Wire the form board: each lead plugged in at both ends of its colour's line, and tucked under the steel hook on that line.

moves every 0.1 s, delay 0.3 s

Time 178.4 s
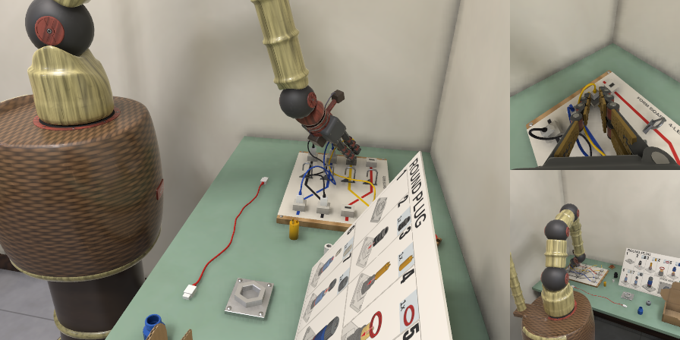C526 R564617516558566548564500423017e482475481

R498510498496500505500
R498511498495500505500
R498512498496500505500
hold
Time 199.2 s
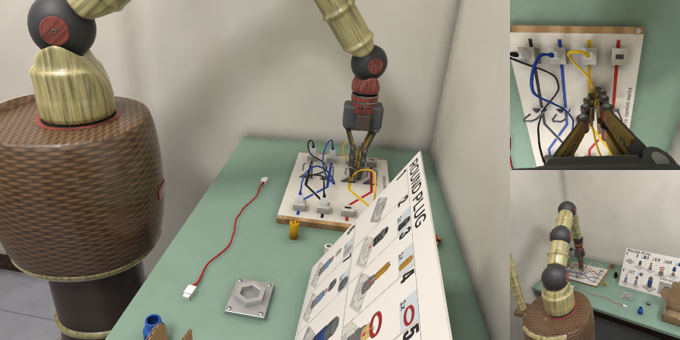C526 R566622499500600500598500481002e496475489

R506498495500504500500
hold
R500498499
hold
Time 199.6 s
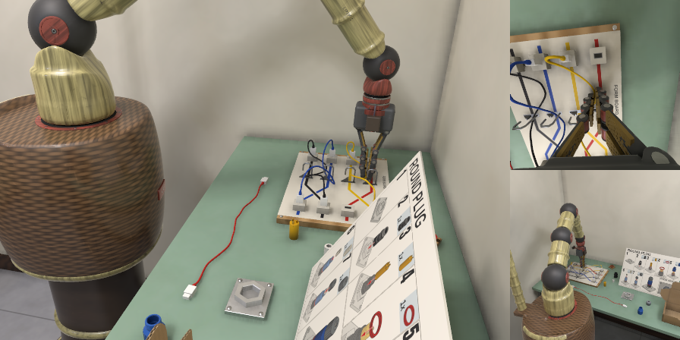C526 R572622497500600500595500470002e498478488

hold
hold
R499498499500500500520
hold
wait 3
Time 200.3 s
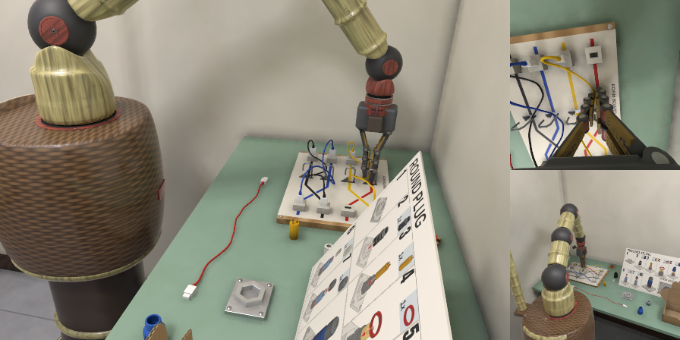C526 R573622496500600500595500469002e498479487

hold
hold
hold
hold
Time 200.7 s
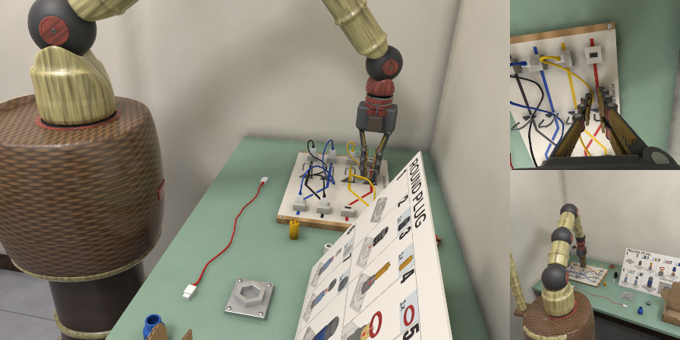C526 R573622496500600500595500469017e498479487

hold
R499496499
R499493499
R499486499
R499479499501500499500
R498473496504500498500
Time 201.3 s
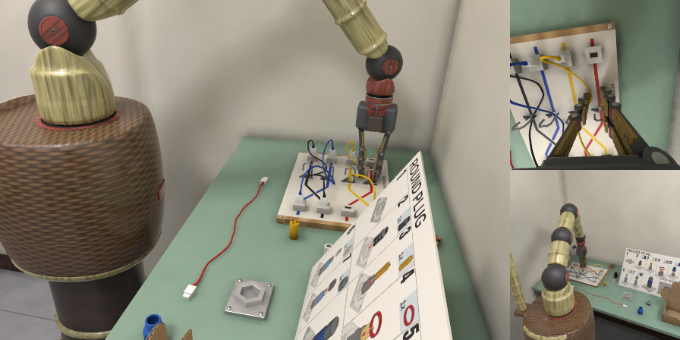C526 R573622496500600500595500469022e498479487

R496470491506499498500
R493471484510499497500
R491473479513498496500
R489478473515498496500
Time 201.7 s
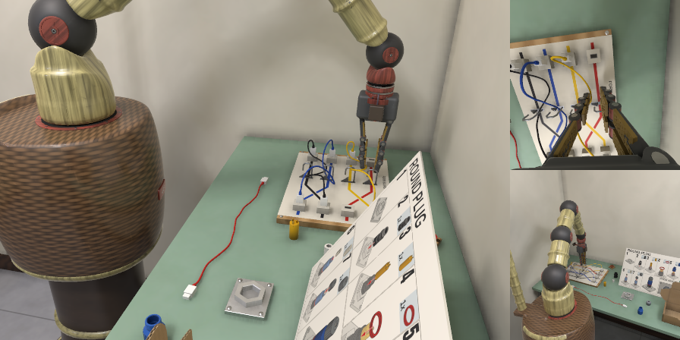C526 R573614495502600503595500469022e495473486

R487482470516498496500
R486487467517498496500
R485490466517497496500
R485493466517497496500
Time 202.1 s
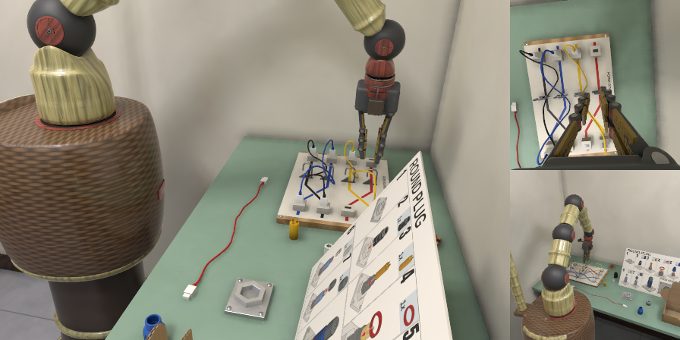C526 R569604486507598521596500471022e489464476

R486493467516498495500
R487494471514498496500
R489495477511498497500
R493496485507499498500
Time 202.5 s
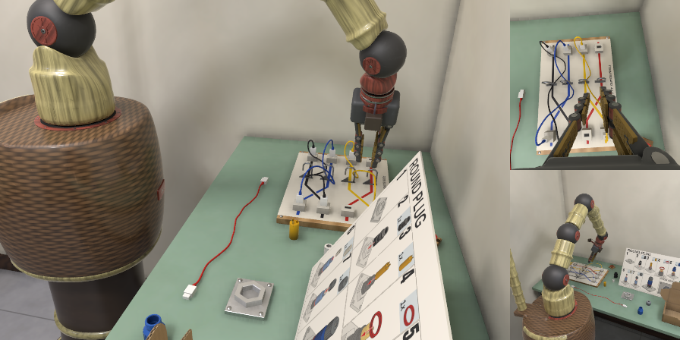C526 R564600473511589544597500475022e486462460

R495497492504499499500
R497498497502499500500
hold
hold
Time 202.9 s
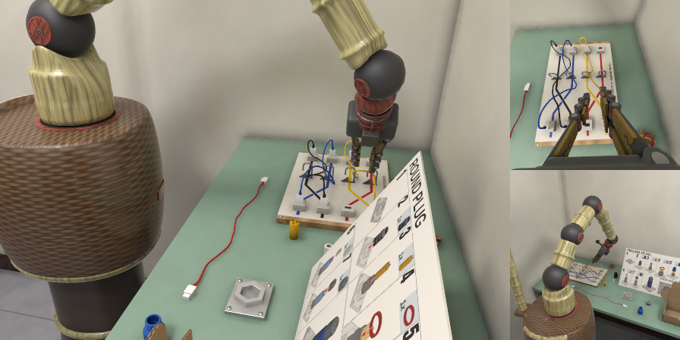C526 R560599464514582556597499476022e484464448

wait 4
R498498502
hold
hold
hold
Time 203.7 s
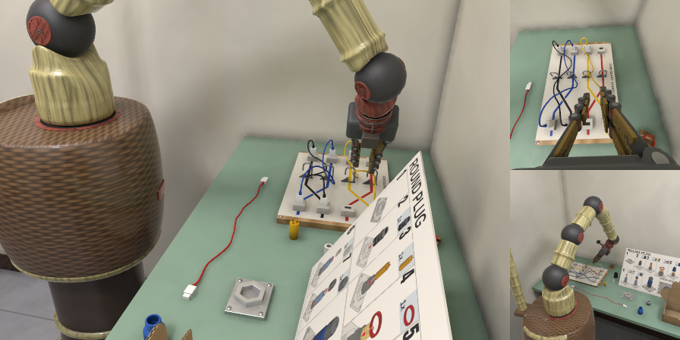C526 R560599463514581557597500477022e484465447

R496497498500500500510
R491495495
R484491490498501502500
R477489485497501504500
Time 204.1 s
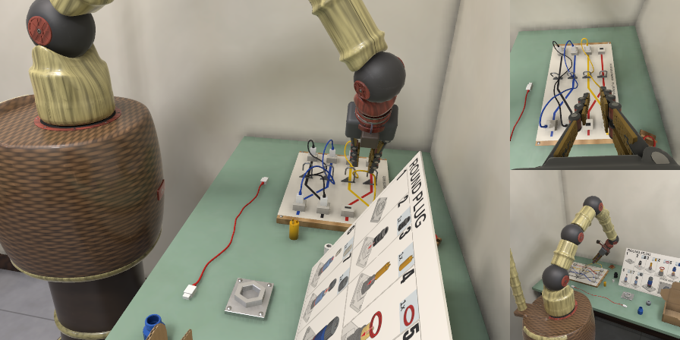C526 R560599464514581557597500477022e484464447

R471489481494501507500
R466490478492501509500
R464492476489501512500
R463496475487501513500
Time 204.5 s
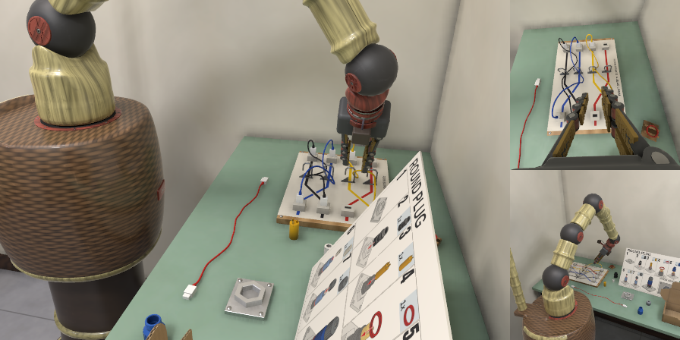C526 R551595458510584554597504475032e479459446

R462499475485502514500
R461501474483502513500
R460501473482502512500
R459501472482502511500
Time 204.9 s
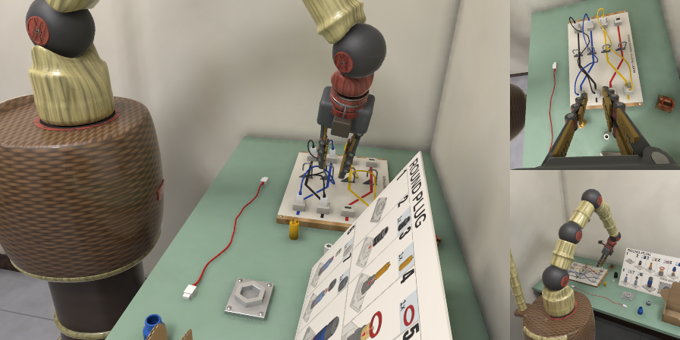C526 R538594449499591541595514472032e474454446

R457501471481502510500
R455501470481501508500
R454501469480501507500
R453501468480501505500
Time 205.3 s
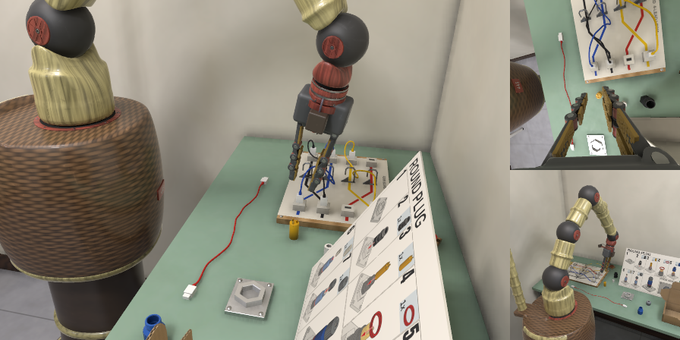C526 R522595437485597519591521464032e469449449

R452502468480500503500
R452503467481500501500
R453505468482499500500
R456508469483498498500
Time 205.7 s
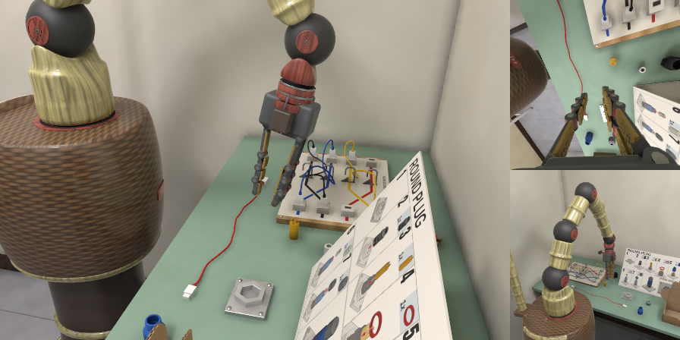C526 R504596424477597493589518457032e464444451

R459514472484498496500e496505495
R463519475486497495500e500509492
R469523480488497495500
R476525484491497495500
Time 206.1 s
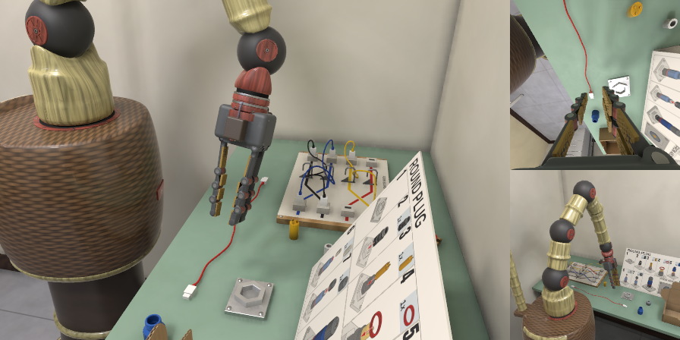C526 R483600409480593468589504456032e456442450

R483523490493497496500
R487519493495498497500
R493513496497499498500
R496507498
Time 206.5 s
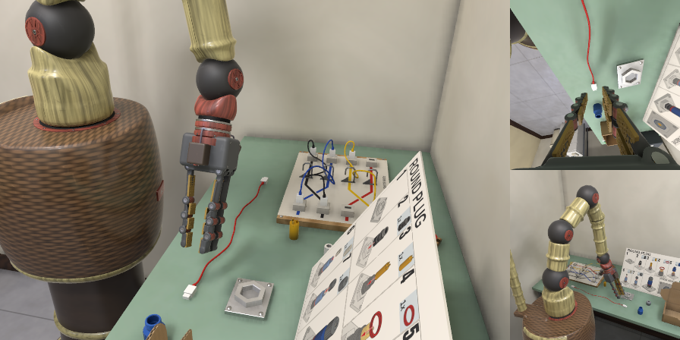C526 R474609403487589457591493459032e456446447

R498503500
hold
hold
hold
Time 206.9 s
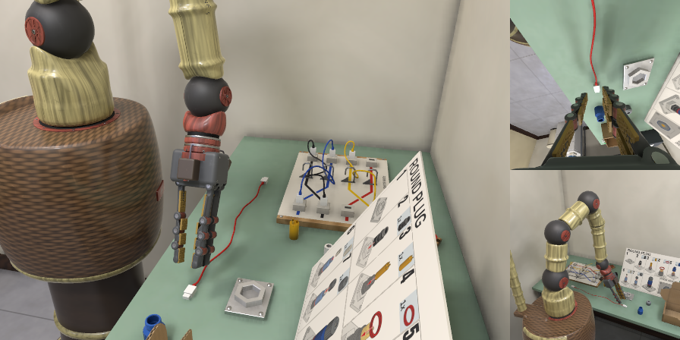C526 R471615401490588453591490460032e455453446

hold
R499500500498499500500
R499503498495499501500
R499507495492498503500
R499510493490497504500
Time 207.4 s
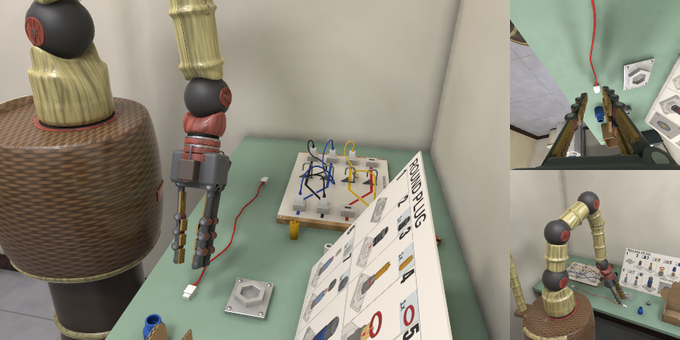C526 R471615401490588453591490460032e455453446

R500512494491497503500
R500512495493497502500
R499511497496498501500
R498511498
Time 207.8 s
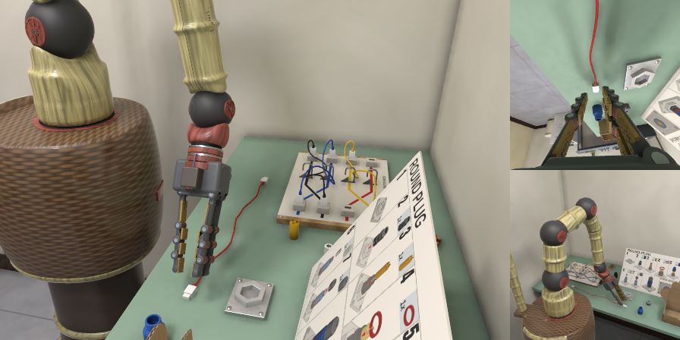C526 R471619398487582443593490464032e454461449

R499507499
R499504499
Re494507504
R499501500
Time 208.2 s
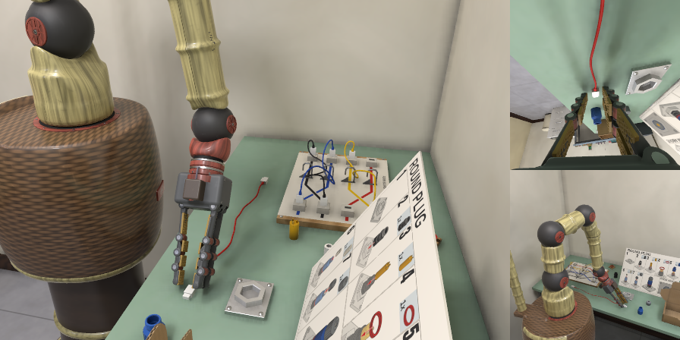C526 R471624397487578439594490467032e454469451

Re497506503
hold
hold
hold
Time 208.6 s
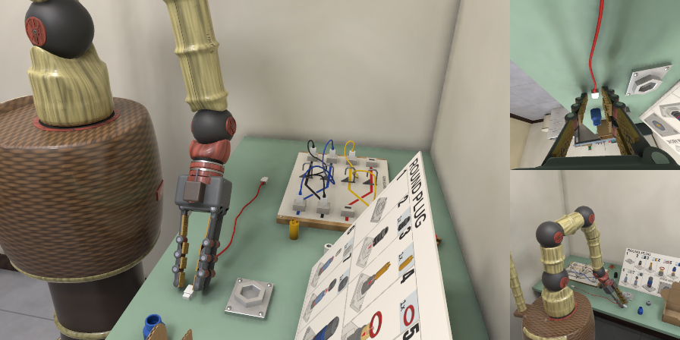C526 R471624397488578439594489467031e452471452

R498500501500500500468
hold
R499500501
hold
